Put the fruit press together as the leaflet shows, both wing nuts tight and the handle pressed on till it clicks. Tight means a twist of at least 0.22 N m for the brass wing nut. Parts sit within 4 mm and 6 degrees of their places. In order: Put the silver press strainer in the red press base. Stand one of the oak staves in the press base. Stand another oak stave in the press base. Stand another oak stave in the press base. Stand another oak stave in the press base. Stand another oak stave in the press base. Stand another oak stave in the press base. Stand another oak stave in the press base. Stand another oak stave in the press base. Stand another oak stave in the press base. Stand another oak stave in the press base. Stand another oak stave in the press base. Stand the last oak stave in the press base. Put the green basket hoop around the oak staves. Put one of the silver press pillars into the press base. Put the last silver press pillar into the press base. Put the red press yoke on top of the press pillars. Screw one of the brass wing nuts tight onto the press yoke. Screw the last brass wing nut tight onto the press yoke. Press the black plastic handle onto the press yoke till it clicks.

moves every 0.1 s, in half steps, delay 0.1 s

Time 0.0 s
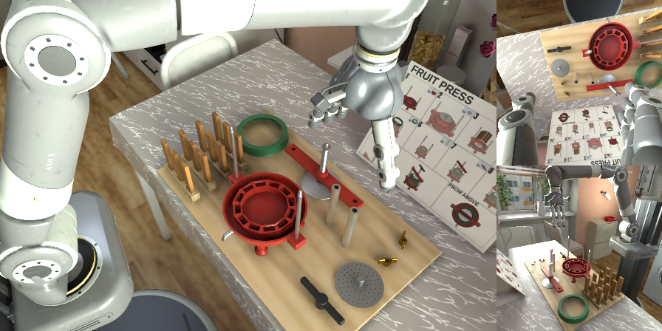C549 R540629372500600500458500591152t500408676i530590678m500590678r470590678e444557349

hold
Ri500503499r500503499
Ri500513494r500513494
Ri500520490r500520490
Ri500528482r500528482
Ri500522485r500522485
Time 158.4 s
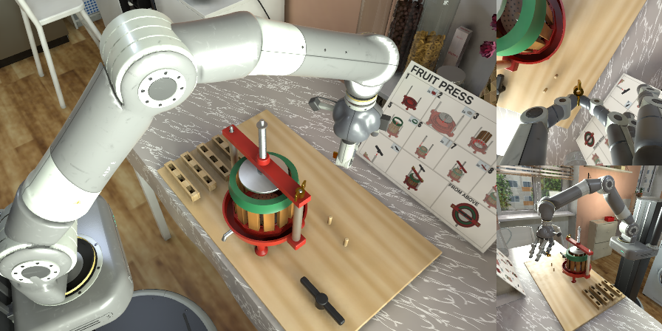C549 R545670407503600507533492594000t500486675i530605672m500508678r470597675e462569355

R417444542500420503500
R414444537500420503500i500496502
R414448531500420503500
R413450527500420503500i500495502
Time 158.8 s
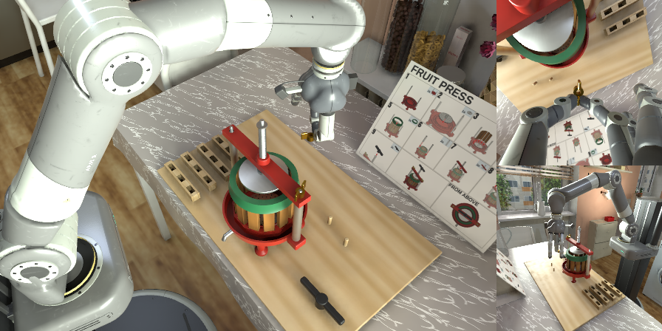C549 R526658415498600507471492595000t500486675i530601674m500508678r470594676e452562352

R408450523497418503500
R405452517497420503500i500497501
R404454513499420504500i500496501
R403460509500420503500
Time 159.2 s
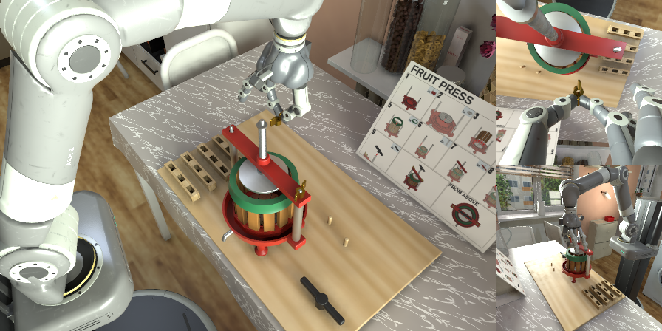C549 R505647419494600503421493560000t500486675i530596675m500508678r470594676e441556350

R401466504499420501500
R405478500497426503500
R418494498497438503500
R448514497499460504500
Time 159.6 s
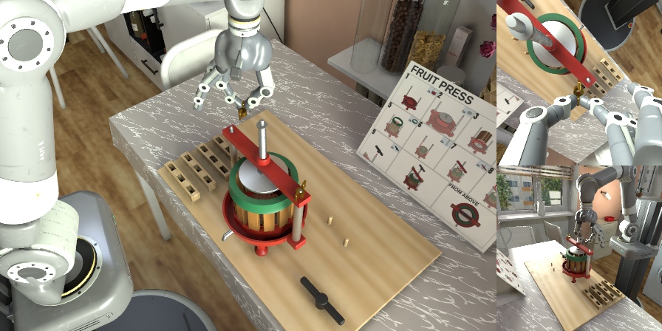C549 R485643420493600498401493509000t500486675i530594676m500508678r470594676e428551347

R475526498500480503500
R492520500
R497506500
hold
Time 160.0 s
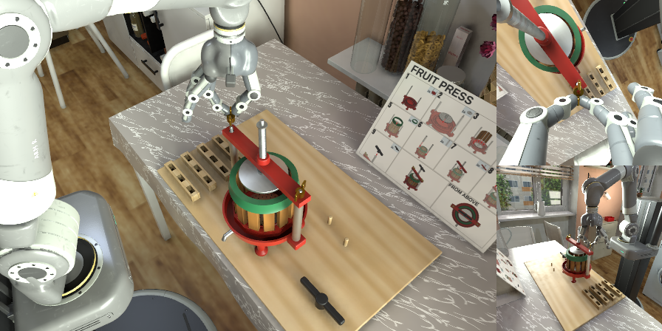C549 R481646420492600498400492500000t500486675i530594676m500508678r470594676e427550347

hold
hold
R500514500500500503500
R500526500499500504500
R501526499
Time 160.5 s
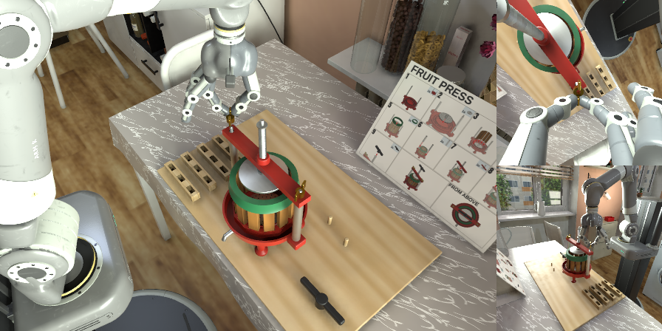C549 R481648419491600498400491500000t500486675i530594676m500508678r470594676e429551347

R500520500
R499516499
R500516500
hold
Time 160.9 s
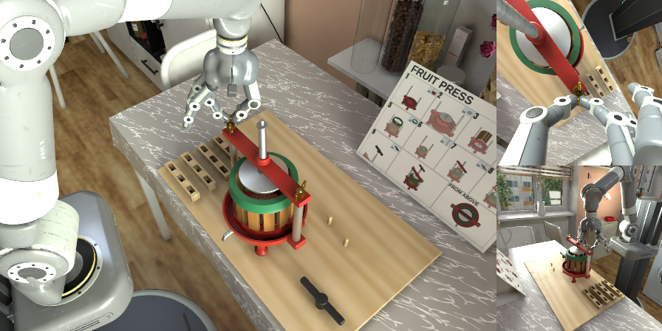C549 R481653419490599497400490500000t500486675i530594676m500508678r470594676e431551348

hold
hold
R504504499t500512495m500481491
R508504500t500504498m500493497
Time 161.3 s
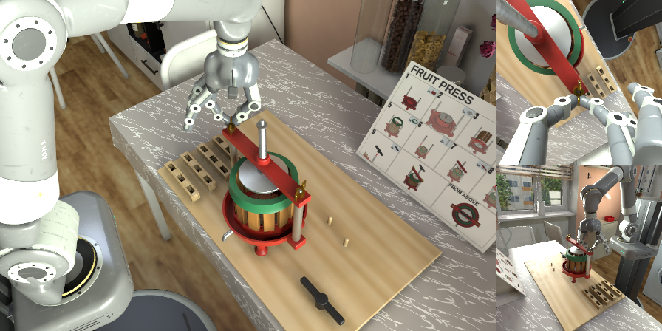C549 R481653419490599497400490500000t500486675i530594676m500508678r470594676e431552348

R513502501t500499500m500501500
R516500501t500497500m500501500
R517498503501500499500t500496500m500501499
R518494504t500495500m500501499
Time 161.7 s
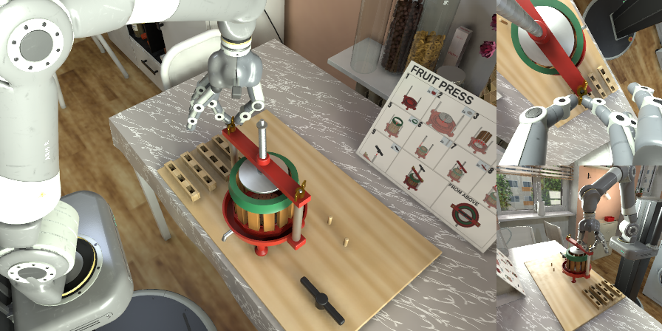C549 R483653420490599498400490500006t500484675i530594676m500514679r470594676e433552348

R518492504504500499500t500487500i500514493m500511498r500514493
R518492504t500484501i500517491m500517498r500517491
R516494501501500499500t500488501i500521488m500517498r500521488
R513496501501500499500i500515490m500513498r500515490
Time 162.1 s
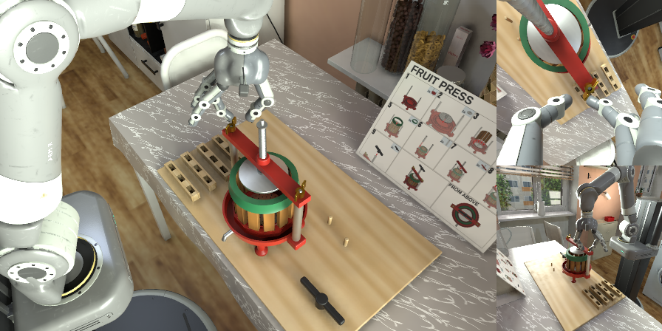C549 R487652420491600499400491500035t500471676i530610668m500529678r470610668e434553348

R518498501i500512492m500502500r500512491
R527500495i500509493m500497501r500509493
R529502484t500499500i500506495
R528500471m500493501r500504497
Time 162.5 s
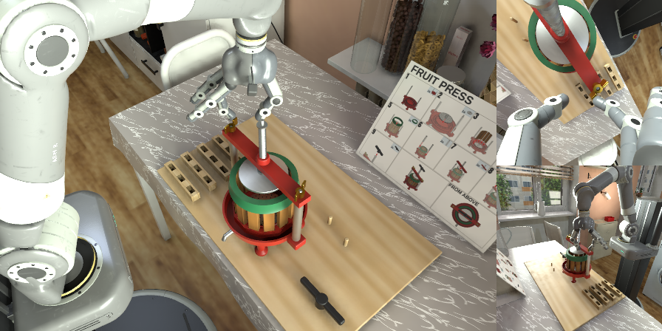C549 R492652419491600500400491500043t500469676i530622659m500535678r470623658e437554348

R515500462i500504497m500492500
R502502458m500492499
R487502459i500503497m500495499
R473502468
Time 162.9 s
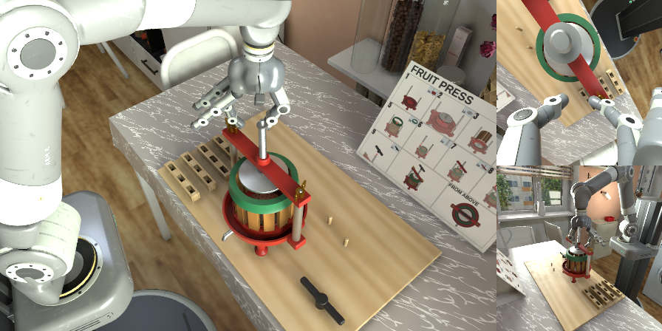C549 R493652411491600500400491500033t500469676i530625657m500525677r470625657e432552345

R464500485m500501501
R462500502m500504501
R466502520m500506501
R476502533m500507502
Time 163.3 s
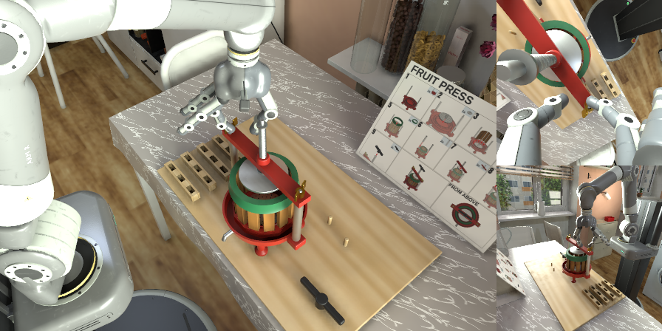C549 R485652411492600500400492500031t500469676i530625657m500523677r470625657e426550345

R491502541m500508502
R503500542m500508502
R520500536
R533500524
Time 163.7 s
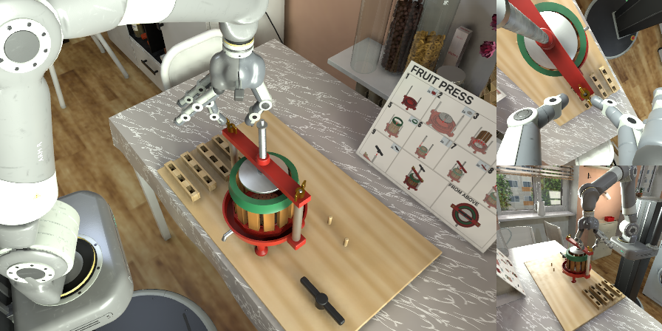C549 R486652419491600499400491500042t500469676i530625657m500534679r470625657e432552347

R538500506m500498499
R537500491m500496499
R531500474m500494498
R522500463m500492498
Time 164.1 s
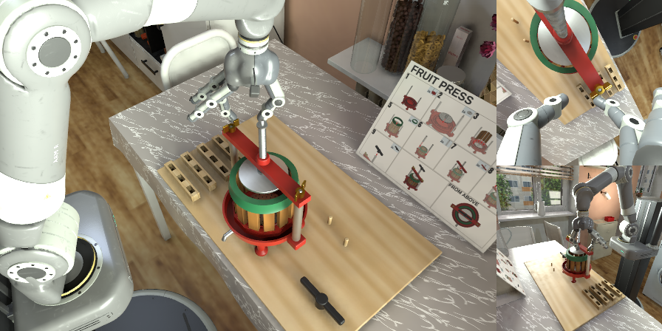C549 R493652418491600500400491500045t500469676i530625657m500536679r470625657e437554348

R506500456m500491498
R488500458m500494499
R473500468
R464502482
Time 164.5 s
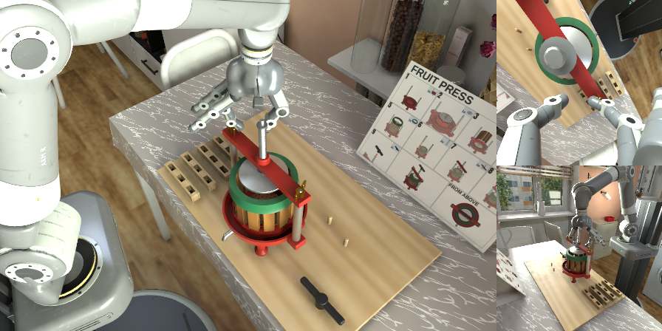C549 R491652410491600500400491500033t500469676i530625657m500525677r470625657e431551345

R463502501m500502501
R465502516m500504501
R474502530m500506502
R485500538m500508502
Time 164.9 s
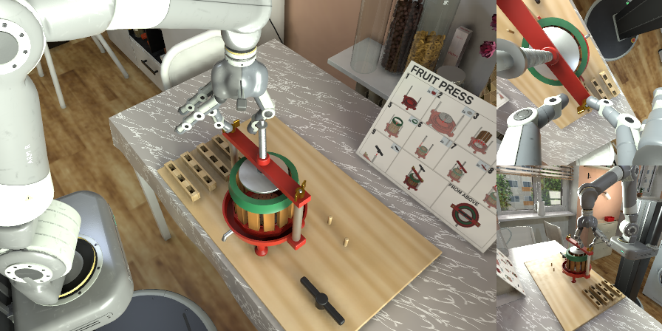C549 R485652413491600500400491500032t500469676i530625657m500524676r470625657e427550345

R502500541m500508502
R518502539m500506501e544514509
R533502526
R540500511
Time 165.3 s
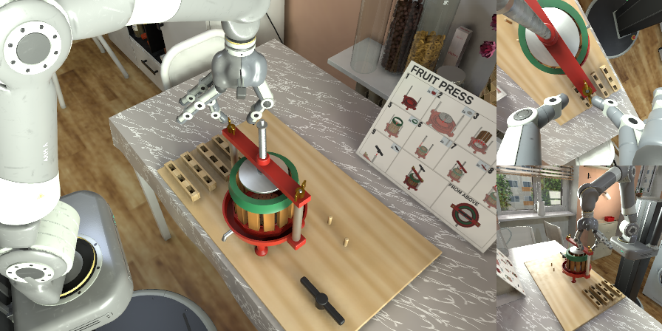C549 R488652420491600499400491500043t500469676i530625657m500535679r470625657e435553347

R537500494m500497500
R532500478m500494499
R522500466m500492499
R508500457m500490498
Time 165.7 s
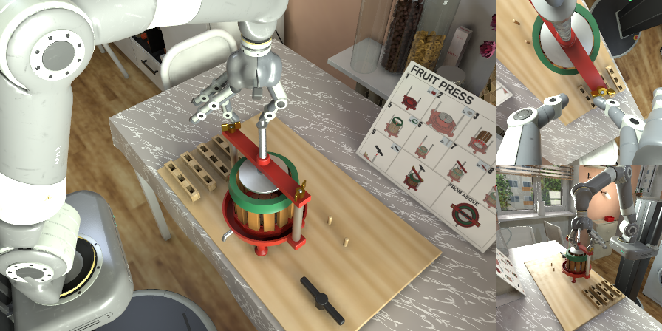C549 R494652417491600500400491500042t500469676i530625657m500534679r470625657e437554346

R491500458m500493499
R477500464m500497499
R467500479
R462502496m500502501
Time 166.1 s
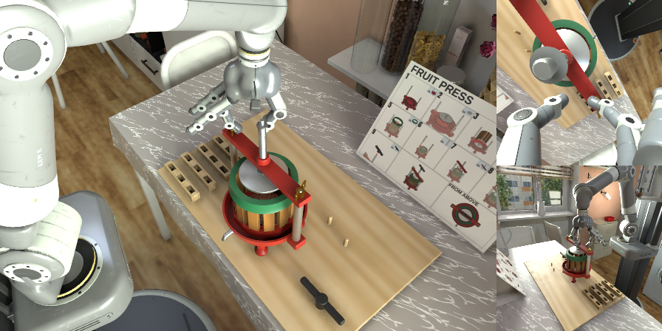C549 R490652409491600500400491500032t500469676i530625657m500524676r470625657e430551344

R465502513m500504502
R471502527m500506502
R484502537m500508502
R498500542m500508502
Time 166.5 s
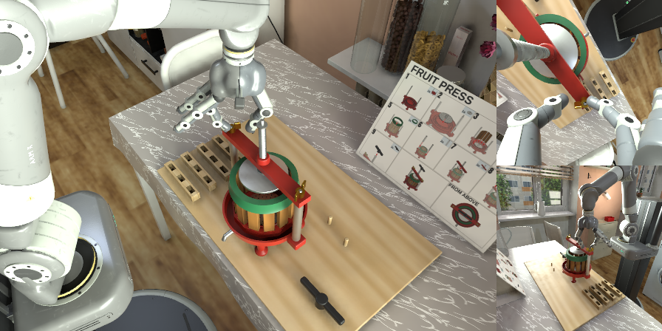C549 R484653414491600500400491500034t500469676i530625657m500526678r470625657e428550345

R515500539m500507501
R530500529
R537502514
R538502498m500497500
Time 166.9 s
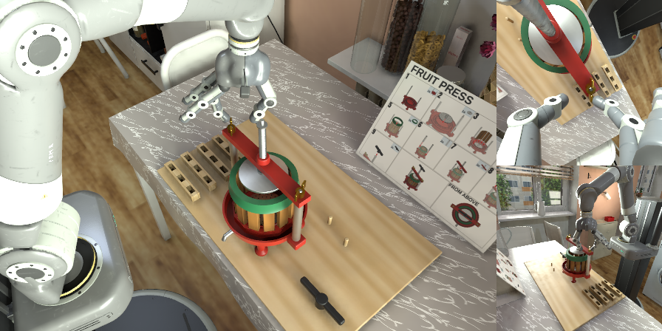C549 R489653420491600500400491500044t500469676i530625657m500536679r470625657e436553347

R534500480m500494499
R526500467m500492499
R509500459m500490498
R495500456m500492499
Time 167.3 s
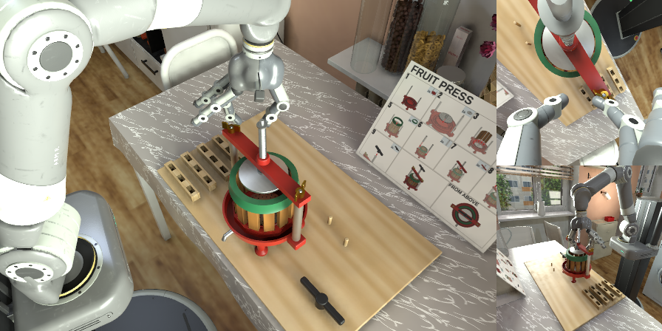C549 R494653415491600500400491500038t500469676i530625657m500530678r470625657e436553346

R480500464m500496499
R469500475
R463502492m500502500
R463502509m500504501
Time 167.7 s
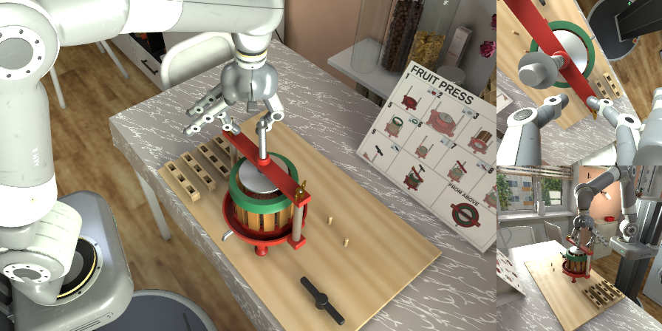C549 R488653409492600500400492500031t500469676i530625657m500523676r470625657e428550344

R469502526m500506502
R479500533m500508502
R489500526m500509502
Rm500508502
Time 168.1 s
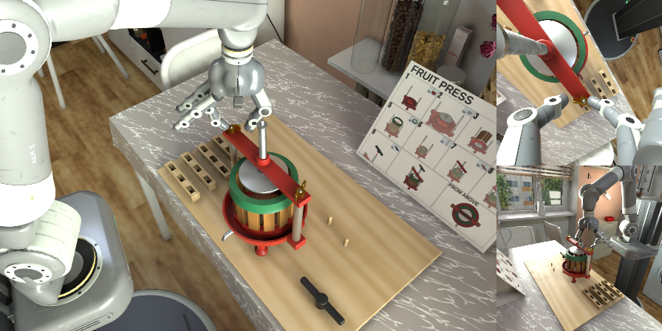C549 R484653415491600500400491500037t500469676i530625657m500529678r470625657e428550345

hold
hold
R496502501500516497500t500505500m500496500
R490502502500534494500m500493499
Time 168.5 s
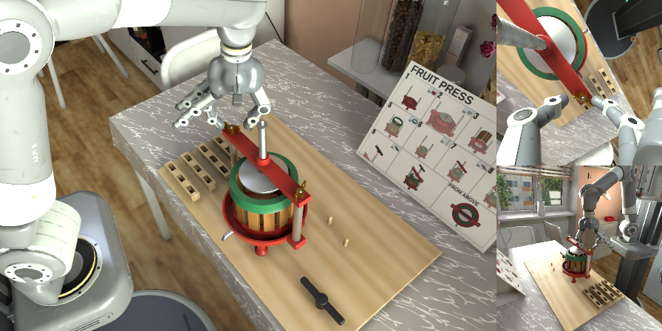C549 R483653415492600500400492505040t500469676i530625657m500533679r470625657e428550345

R489502500500554494500t500505500m500493499
R493504499500570497500t500505500m500493499
R494504500500582500500t500501500m500494500
R496504501500588500500m500495500
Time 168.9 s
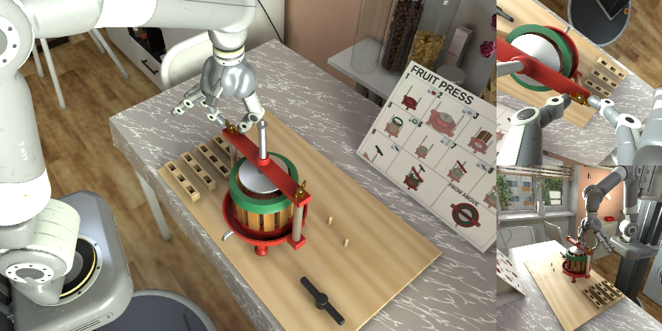C549 R482654415495600503416495553028t500474676i530625657m500525678r470625657e423549345

R496502501500590500500m500499500
R499502499500592500500t500505498i500499501m500496498r500499501
R499500499501592501500t500510497i500493506m500491497r500496504
R497500500503590500500t500512496m500487495r500491507
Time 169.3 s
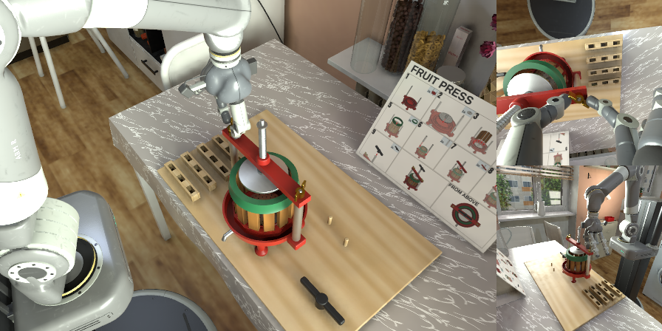C549 R481654415498600505471494596022t500475675i530623658m500521677r470624658e419548345

R499500499500590500500t500510497i500492506r500491507
R500498500500588500500t500509498i500492506m500491498r500492506
R500498500500586500500i500492506m500492498r500492506
R497498500500586500500i500492505r500492505
